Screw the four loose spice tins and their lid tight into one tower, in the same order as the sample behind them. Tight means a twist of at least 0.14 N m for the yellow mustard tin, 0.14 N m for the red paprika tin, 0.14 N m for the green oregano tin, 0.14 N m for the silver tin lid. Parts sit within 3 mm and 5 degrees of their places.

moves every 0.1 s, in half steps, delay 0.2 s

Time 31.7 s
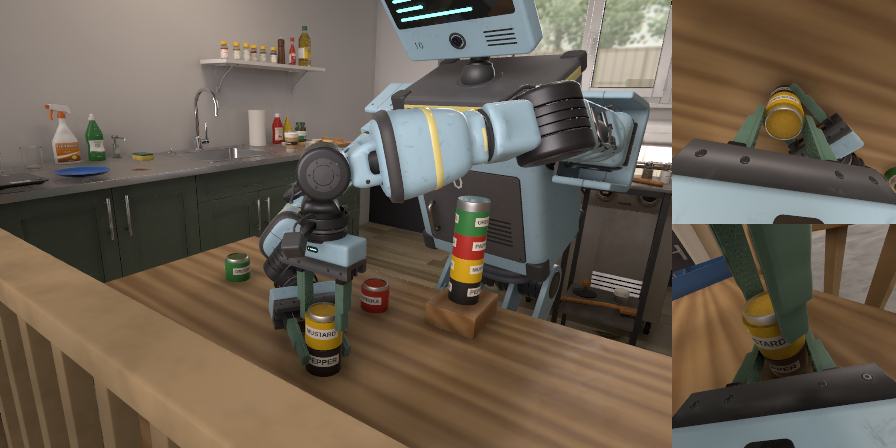C517 R499589385534529411407500464052e484562510 L498578385500600499424501565052e572508398

L498500499503612502500
L498500499504612501500
L498500499504612501500
L498500499504612501500
L498500499504610501500
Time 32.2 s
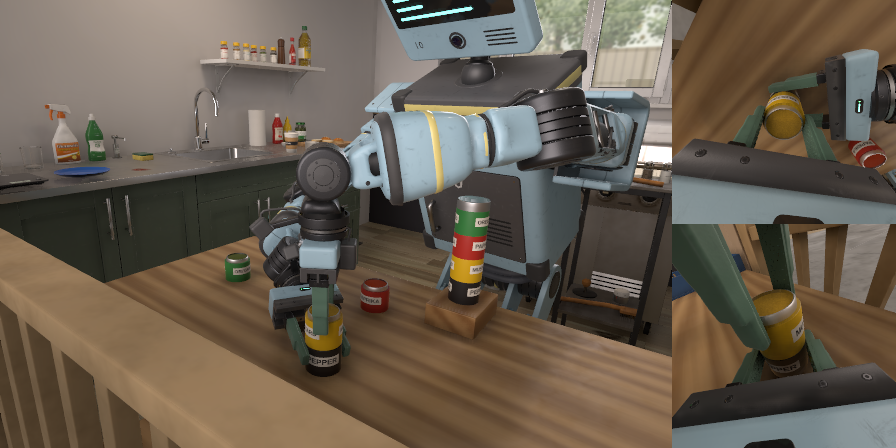C517 R499589385534530411407501464052e484561510 L498578385500600499519501598052e572510397

L498500499504612498500
L498500499504612498500
L500500500504612498500
L501500498504612498500
L500500497502612497500e494502505
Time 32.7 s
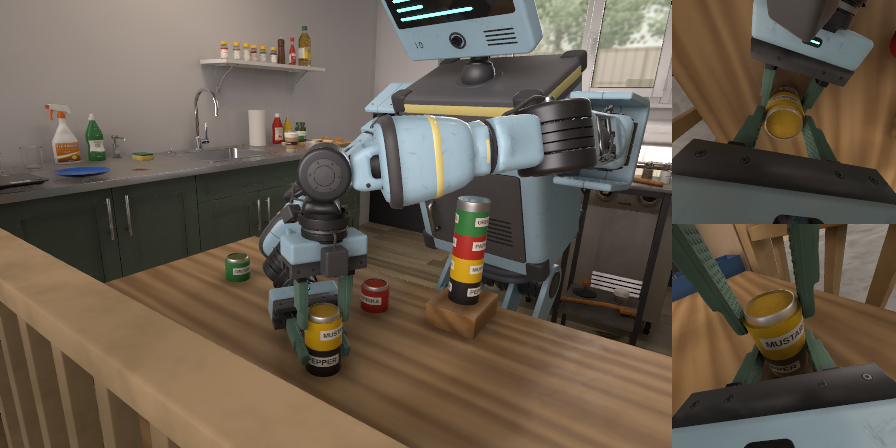C517 R499589385535530411407501464052e484562510 L498578385499600499594501534052e573512396

L500498497501614498500
L500498497500602497500
L500498497500586497500
L500498497500570497500
L498498496498556499500
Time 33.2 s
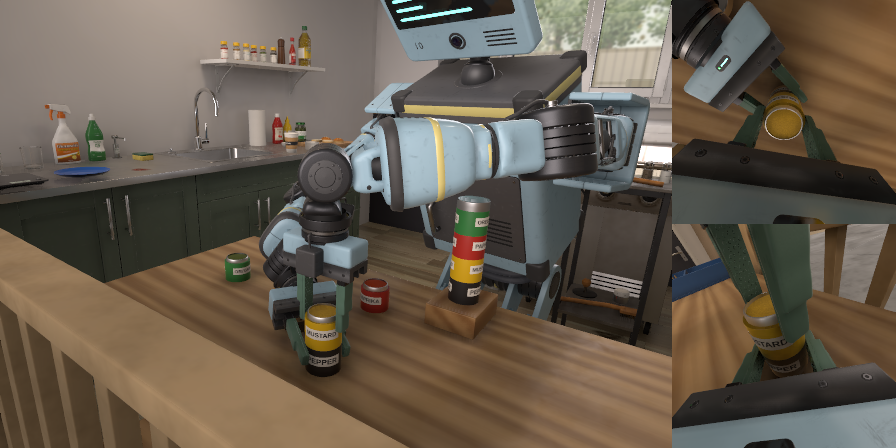C517 R499589385534529411407501464052e484562510 L498578385499600500580501440052e573514396

L497498498500538500500
L498498496500522500500
L497498498498512499500
L497498498498510499500
L497498498500510500500
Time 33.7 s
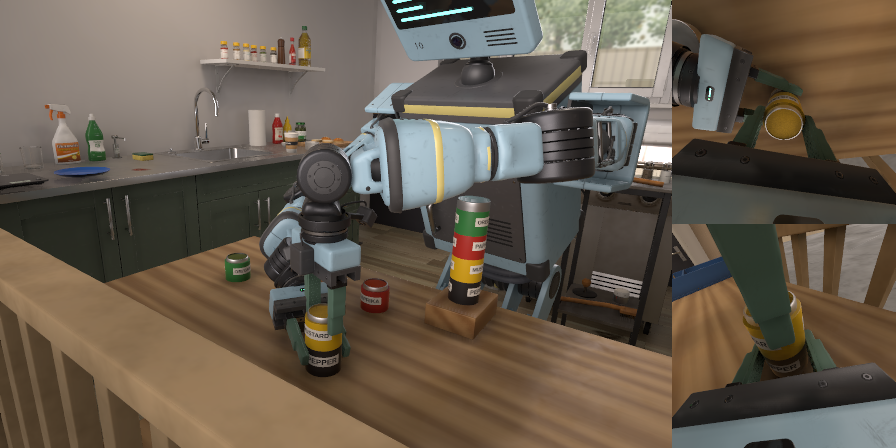C517 R499589385534529410406501465052e484562510 L498578385500600501553501415052e573515396

L497498498500508500500
L498498499500506500500
hold
hold
R502510504
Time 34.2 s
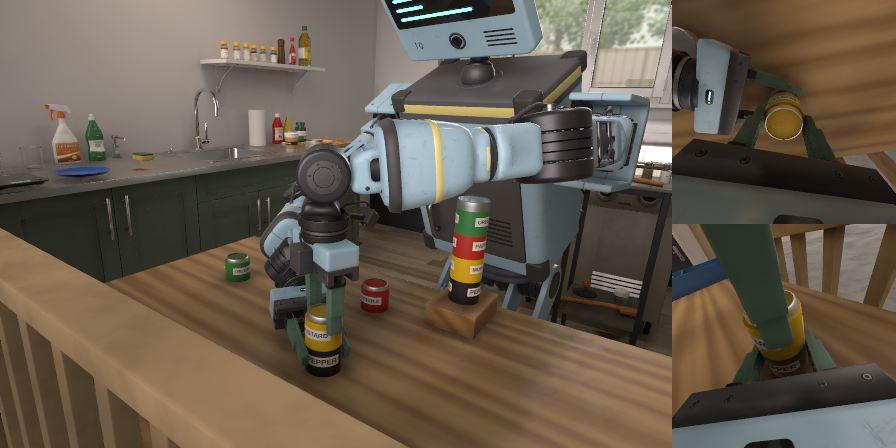C517 R499589385533529410406501466052e484562510 L498578385500600501549500413052e573515396

R502506504505496504520 L497498498500506500516
hold
R500500503 L500500500
hold
R499498504499498502504 L502498501500498500505
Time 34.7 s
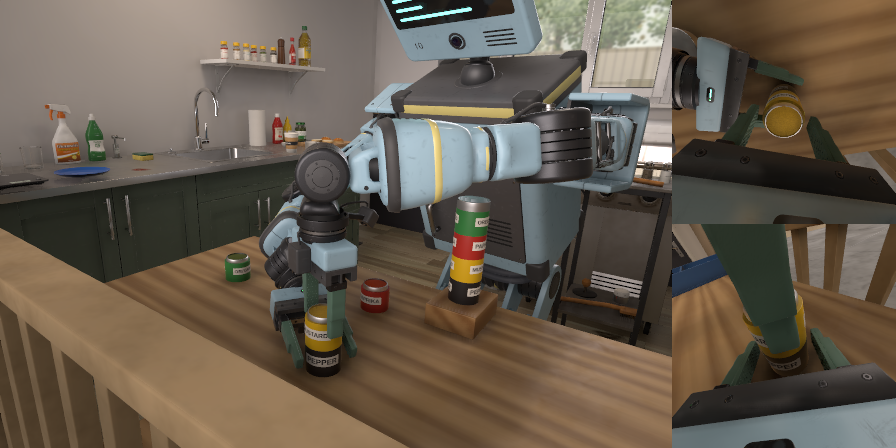C517 R499590385534531411406500465072e483561510 L498578384500600501548501412068e573515396

R494498518500500500500 L499488502504488505500
R486490537500500500508 L496472502509474512509
R482474562502502501500 L499452502517454521500
R486468580506502502500 L500440503526442525500e559476460
R499466570508504503500 L505446496528446522500
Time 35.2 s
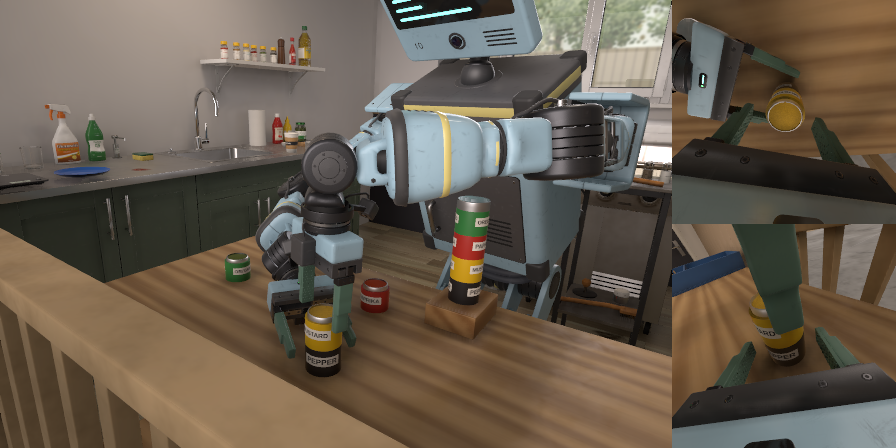C517 R497587391534531411407499464084e480560514 L497574385493600504559508419082e575513394

R514472551508504503500e456428534 L509462495523458516500
R521476542509504502500e472456529 L512474491523464513500
R524476541509504502500e487498536 L512476491523464513503
R535474560512504501500e498530552 L516488492535452514500
R546474581515506504500 L520502490548440517500
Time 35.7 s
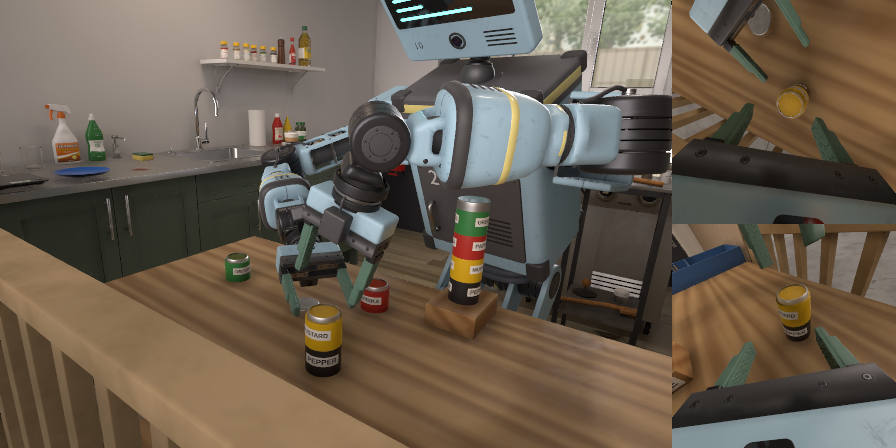C517 R500579407531538413406500467084e466545528 L499562384470594519583535457083e589510385

R550482592516508505500 L520518488558436517500
R553496595518510506500 L516530489563438514500
R554514593518508506500 L515540491567444512500
R552526589518508504500e506520541 L513544493568450510500
R542530570513506503500e505516532 L513550493571456507500
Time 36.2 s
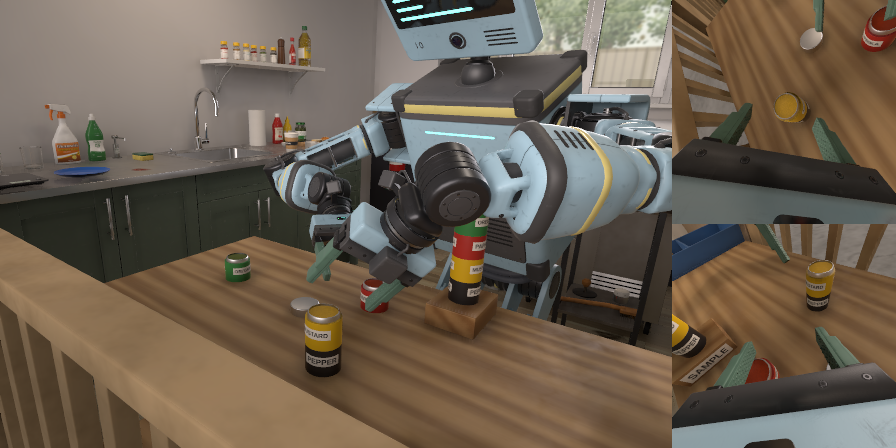C517 R512575430523551417404499473084e466552543 L504566381442574536582551526085e608520378

R530526549509502502500 L512550491573460504500
R516518525 L512552491570468501500
R505506506503500500500 L510544490563474504500
R502502501 L509538495552482502500
L506530495540488501500
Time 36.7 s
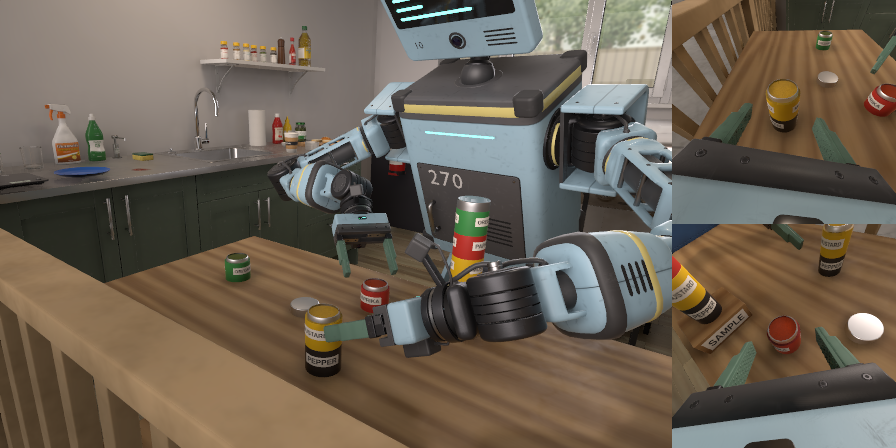C517 R520580444519558421403500476084e468556551 L508579379423542548559519578085e619539379

L503516500523494500500
hold
L500500500
L500502500500500500500
hold
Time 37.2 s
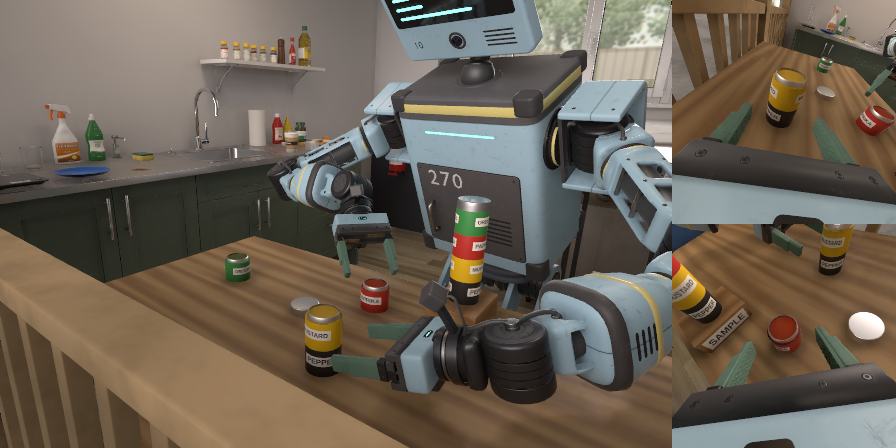C517 R521580444519559421403500476084e468556551 L509585378418529550552500585085e621549382

hold
hold
hold
hold
L502500501
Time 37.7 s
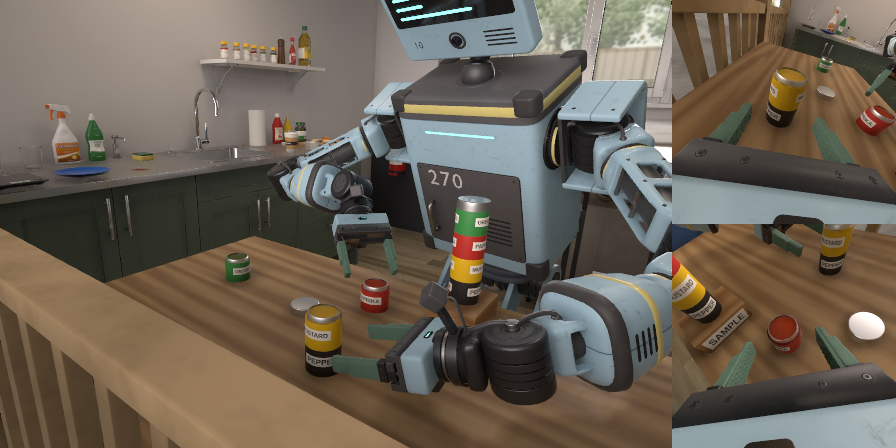C517 R521581444519559421403500476084e468556551 L509585378418529550552500585085e620549382

hold
hold
L500500500
hold
R500502497 L499500502
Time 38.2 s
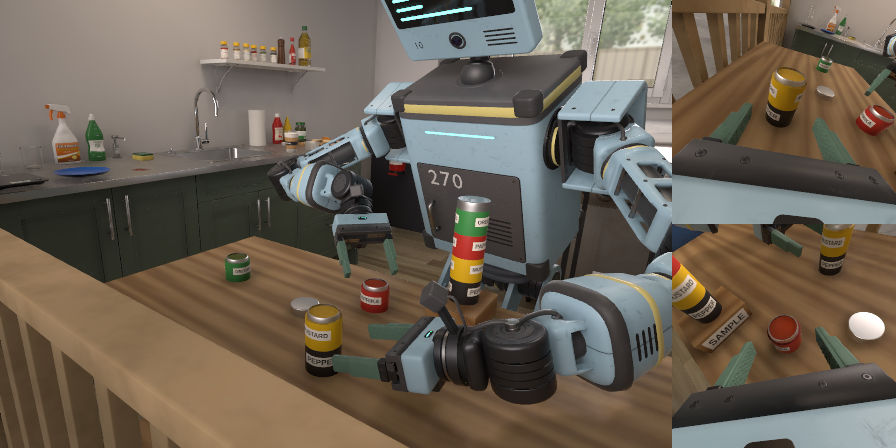C517 R521581444519559421403500476084e468556551 L510585378418529550552500585085e621549382

R502510491 L489504507
R505520481502500501500 L475512516e478502503
R509532469504500501500 L459520526
R509542459 L447524532
R509538462504502501500 L450520532
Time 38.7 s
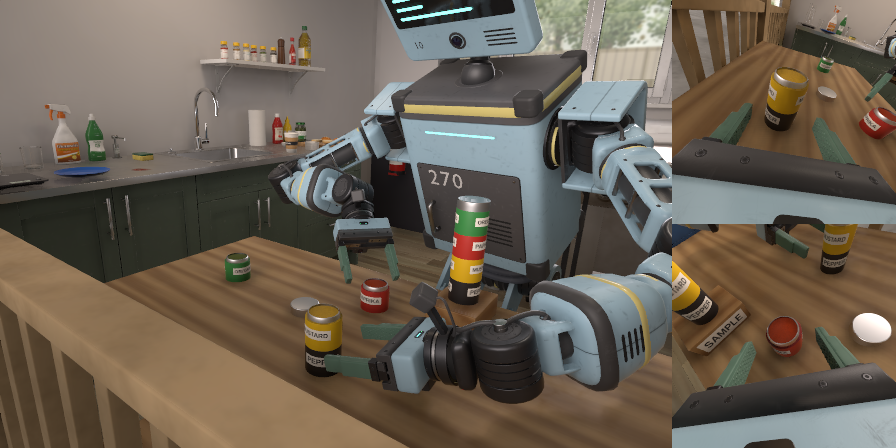C517 R521583441519559422403500476084e468558549 L506587380418529550552500585085e618549382

R506526472 L463514525
R504512485 L481508511
hold
L500500500
R500500500500500500460 L500500500500498500460
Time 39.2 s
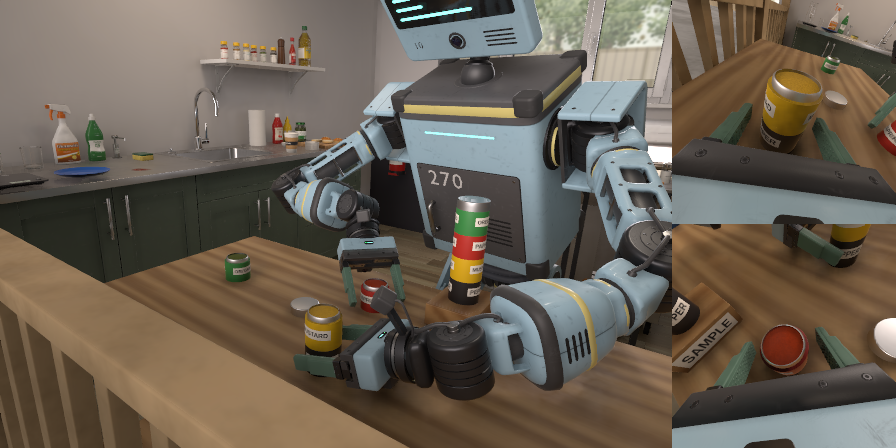C517 R523591434518561423403500477084e472563541 L496591386419529550552500585085e609552385

R500500500500500500460 L500500500500500500460
R500500500500500500465 L502500501500500500460
L500498500500500500473
hold
hold
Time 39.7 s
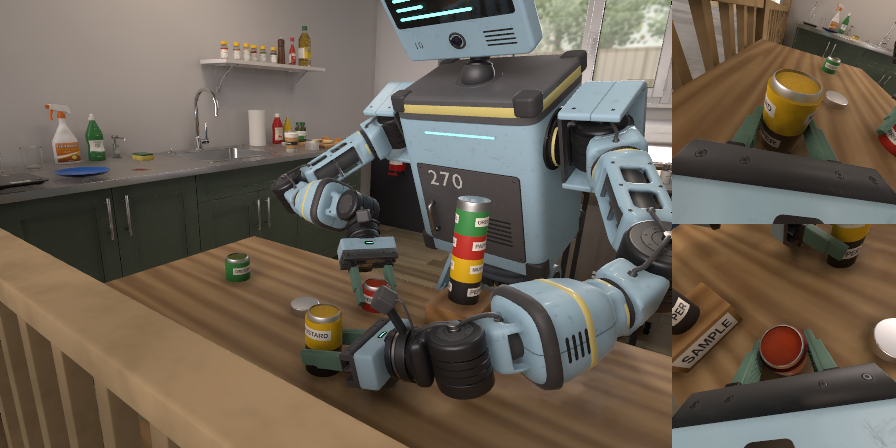C517 R523591434518561423403500477053e472563540 L496591386418529550552500586053e609552385

L500500500
hold
hold
R496484502500502500500e494490498 L501482506
R492466504500506500500e491484495 L501466516
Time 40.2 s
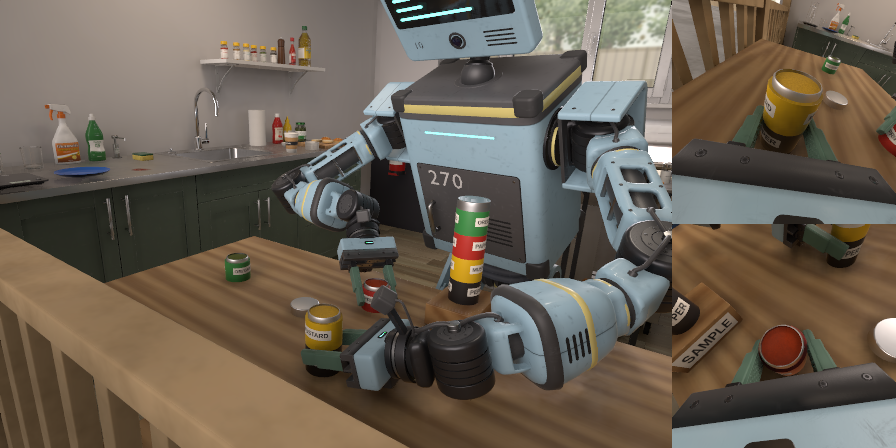C517 R523591434518561423403500477053e472563541 L496591386418530550552500585053e609552385

R477444500499512502500e488476493 L499466547
R461432495500518500500e486470492 L499480580
R440428486500520500500e482462491 L497496592
R426434478500520500500e482460491 L498512584
R423440475500520500500e483462492 L498528554
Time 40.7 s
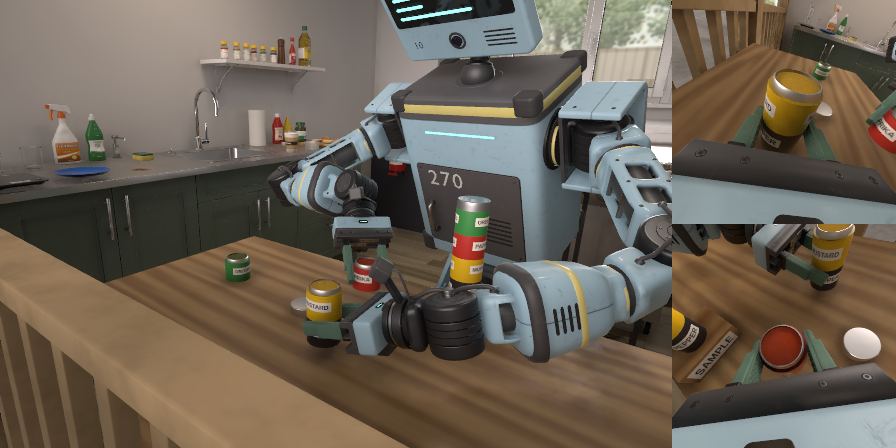C517 R517578433510561422401500487053e469558539 L496585398418530549552500586053e613550383

R429444478500518500500e486466492 L498530522
R447460484500514500500e491474493 L498526503498500499500
R465472490500510500500 L500518500496500495500
R481484495 L500510500
R494496498 L501510498498500496500
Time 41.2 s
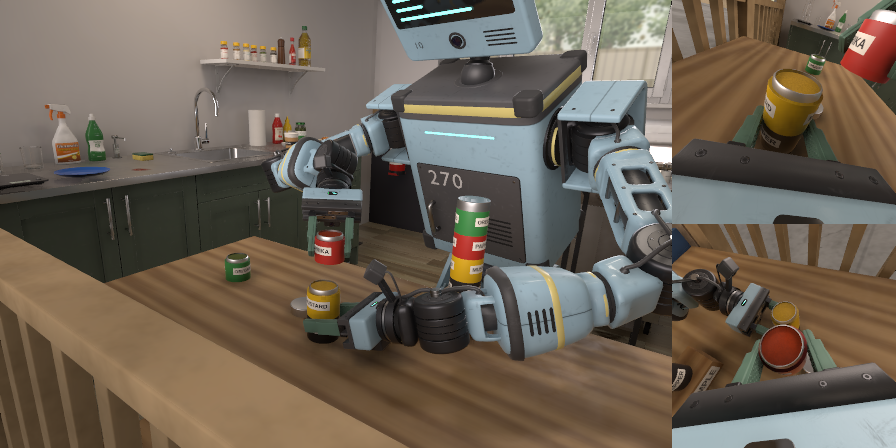C517 R499565428498562421400500503053e465548537 L495591408418530549552500585053e612553385

hold
hold
hold
R500502480
R500502454
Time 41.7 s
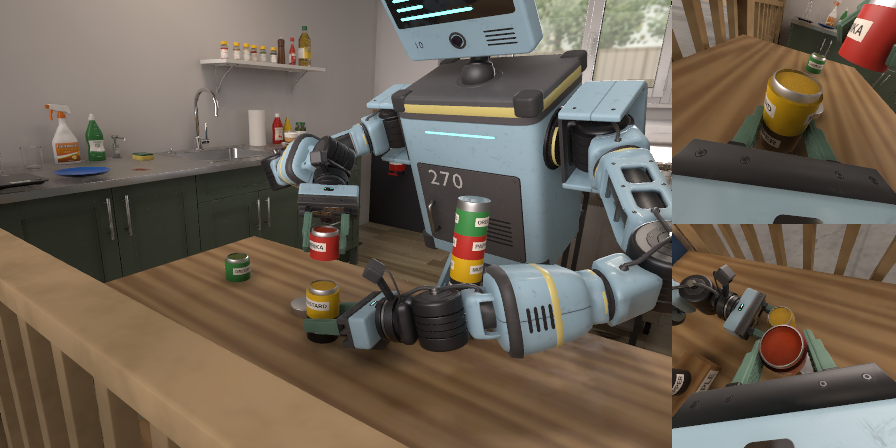C517 R498563427497562421400500504053e465547537 L495591408419531549552500585053e612552385

R501502424
R500504409
R501514424
R500522452
R497524478
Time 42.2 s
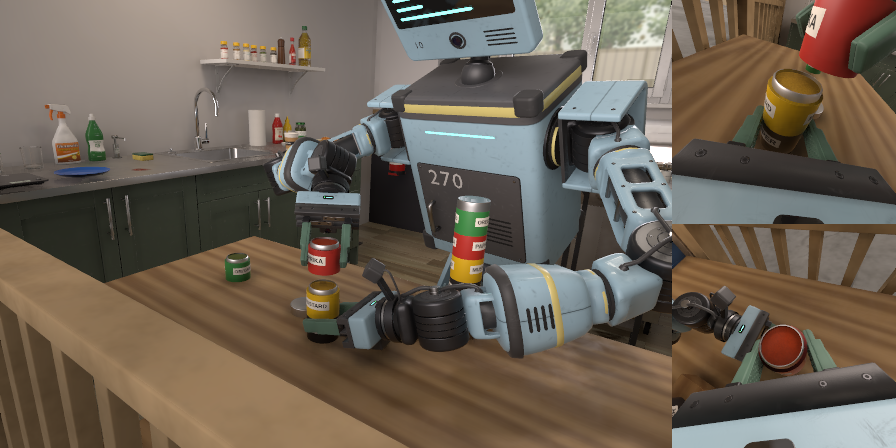C517 R498564411497562421400500504053e469547524 L495591408419531549552500585053e612552385

R498518493
R500510500
R500504500
hold
hold
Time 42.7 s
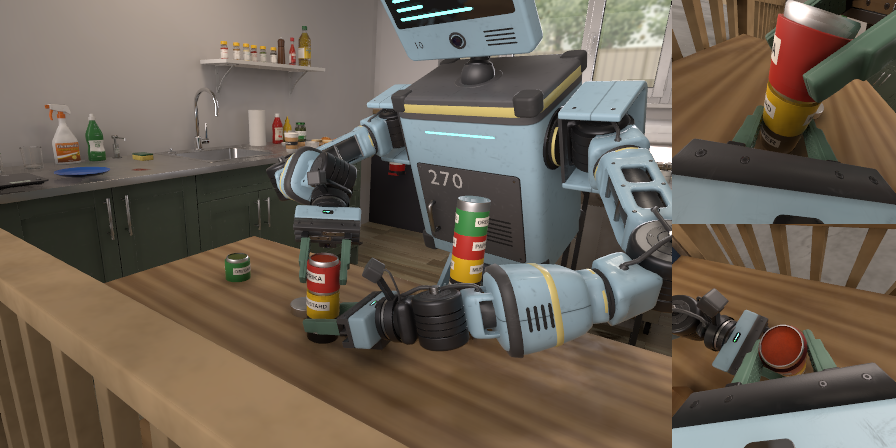C517 R498569406497561421400500504053e471550520 L495591408419531549552500585053e612552385

R501500498499500502527 L500510500
R501500498502498501500
R500500500510496503500 L500512500
R498498503524494506500
R499500504537488511500e499440459
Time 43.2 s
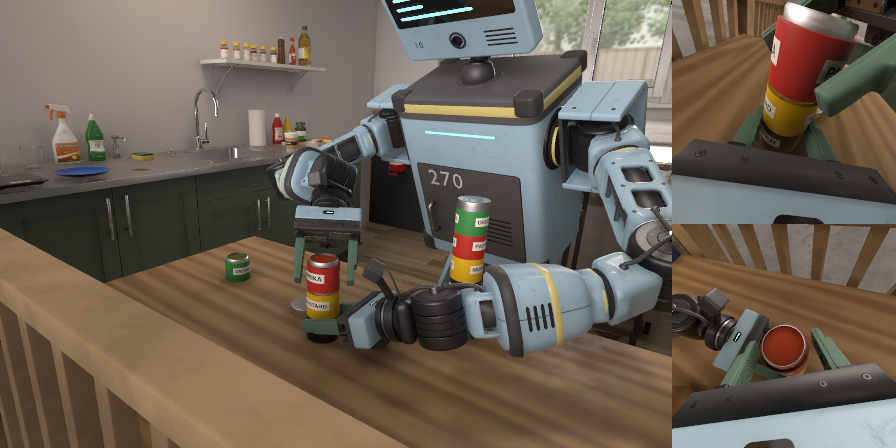C517 R498569406497563422400500503079e471550519 L495591408419532549552500585053e612552385

R498500506547480514500
R498496509554468519500
R501496511556454523500
R501494511556440523500 L500514500
R500492510554430522500
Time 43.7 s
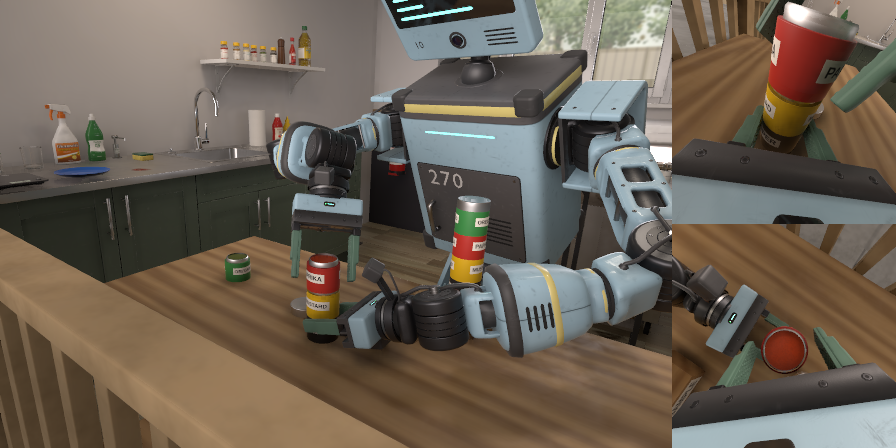C517 R498569408499587451403488481080e473535508 L495591408419532549552500585053e612552385

R499492507548418517500
R499494507540410511500
R499494507529404508500
R499494504522400504500
R499498502513400503500
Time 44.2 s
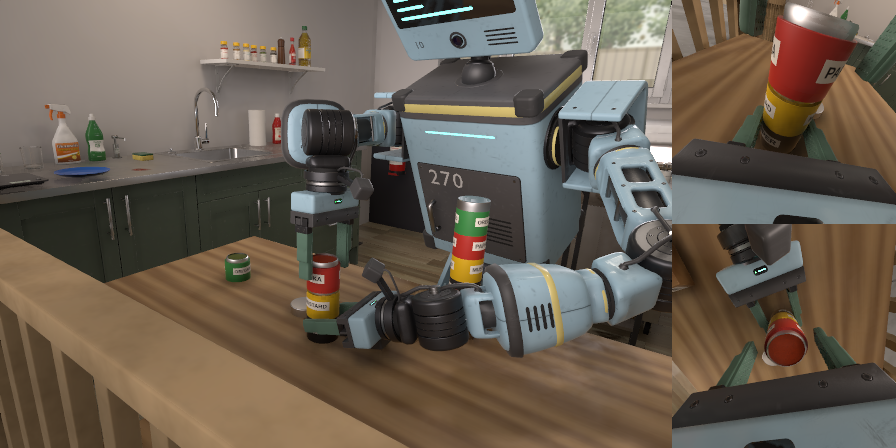C517 R498568410501600492444494417080e485521491 L495591408419532549552500585053e612552385

R498500499506400499500
R496502499501400498500
R496502499500402497500
R498502499500416497500
R498502499500434500500
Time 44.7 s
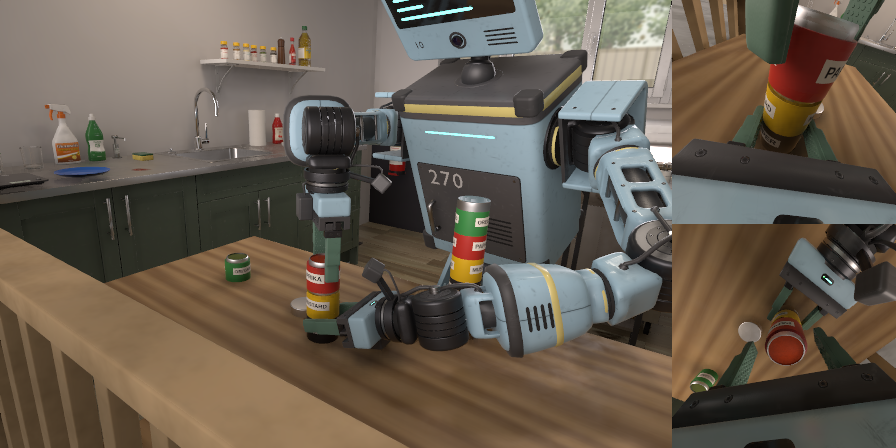C517 R498567411500600500533500406080e490518487 L495591408419532549552500585053e612552385

R498500499500464500500
R498500499500488500500
hold
hold
hold
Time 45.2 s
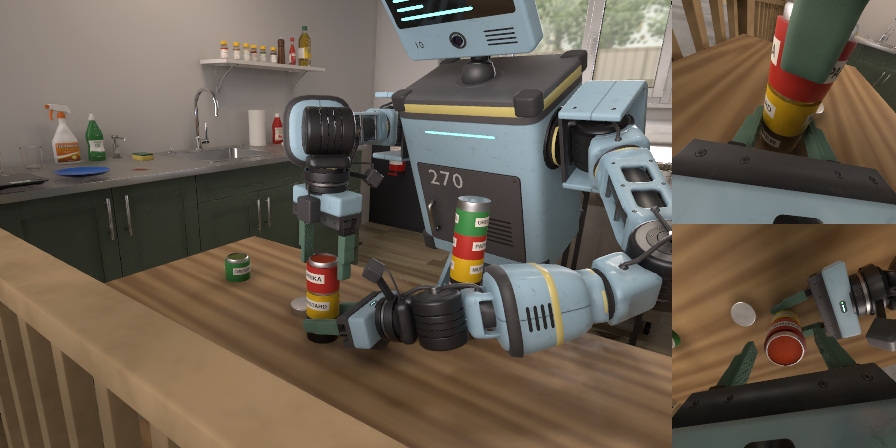C517 R498567411500600500568500426080e489518487 L495591408419532549552500585053e612552385

hold
R498502499
R497502498
hold
hold
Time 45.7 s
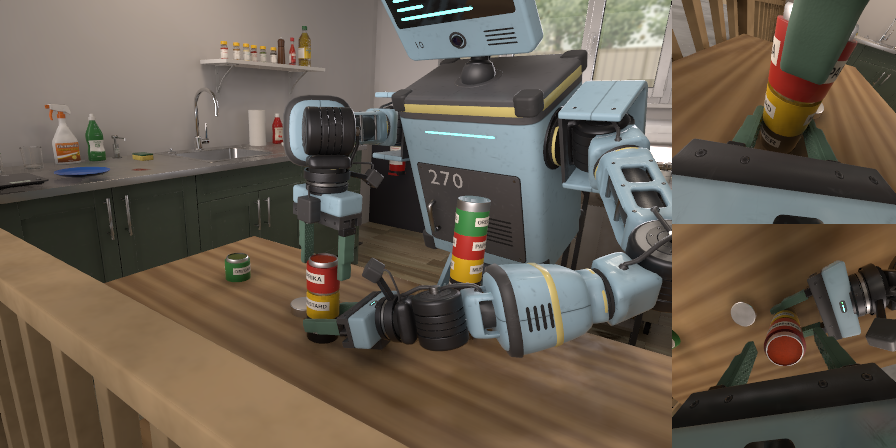C517 R498567411500600500567500426080e489518487 L495591408419532549552500585053e612552385

hold
R497504498500500500491
R495508496500500500482
R494510495
R494510495500500500479
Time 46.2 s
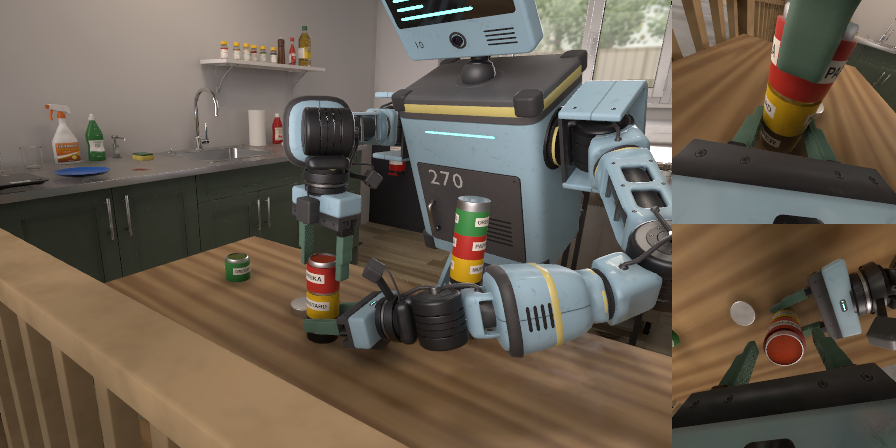C517 R498568410500600500567500426068e489518487 L495591408419532549552500585053e612552385

hold
hold
hold
R496506499500504500500
R496506499500522500500
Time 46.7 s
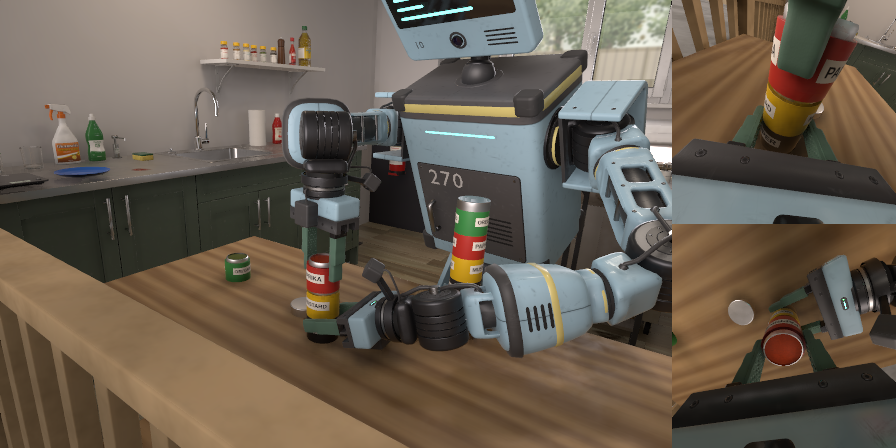C517 R497569410500600500567500426052e490518486 L495591408419531549552500585053e612552385

R496506499500548500500
R496506499500578500500
R497506498499600502500
R497506498500612503500
R497506498500614503500
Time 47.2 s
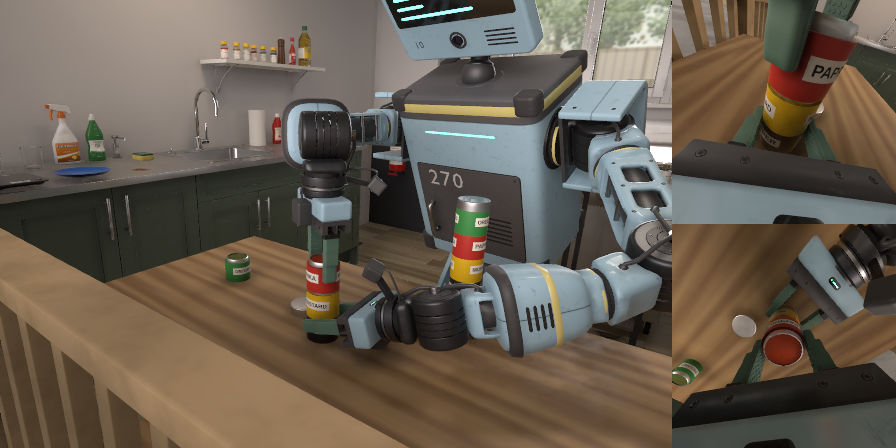C517 R497569410500600500530500405052e490519486 L495591408419531549552500585053e612552385

R497506498499612504500
R497506498499614504500
R498506496498614503500
R496506495498614503500
R496506495499614504500e501512498
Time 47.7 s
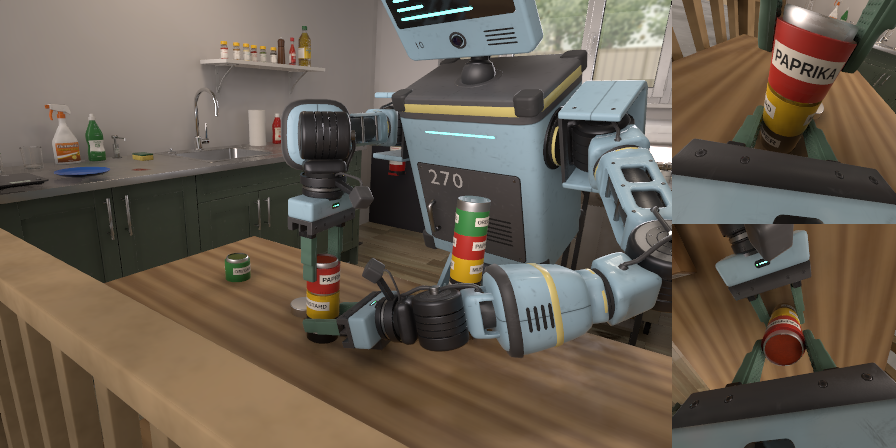C517 R497569410501600501433501426052e490519486 L495591408419531549552500586053e612552385

R496506495498614506500
R494506495498614506500 L502514501
R494506495499612504500
R494506495501614506500
R494506495501614508500
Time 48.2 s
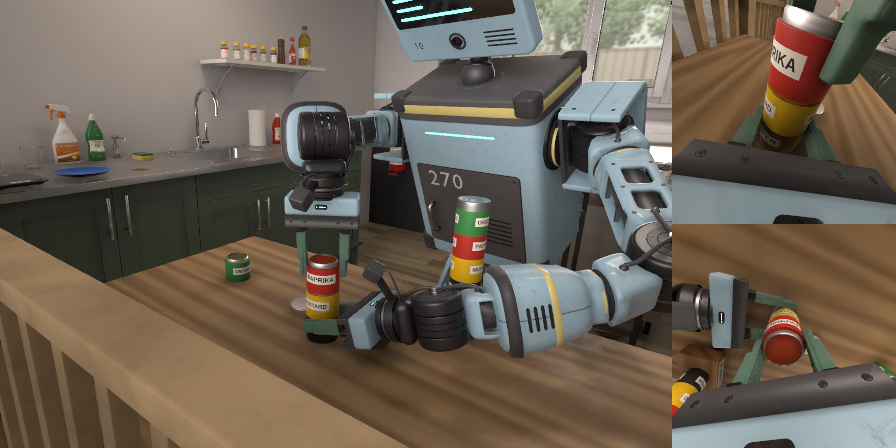C517 R497569410502600500402502520052e490521486 L495591408419531549551500586053e612553385

R492508497501614508500
R491508498501614506500
R491508498501614506500
R491508498504614505500
R493508499504614505500
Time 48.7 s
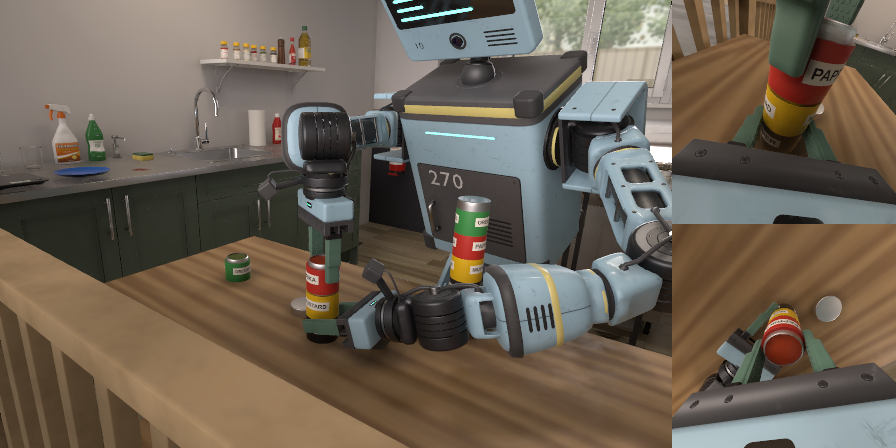C517 R498569410502600499468502595052e490522486 L495591408419531549551499586053e612552385

R492508501504614505500
R492508501502614504500
R493508502503610502500
R493508502503590502500
R493506502503566502500
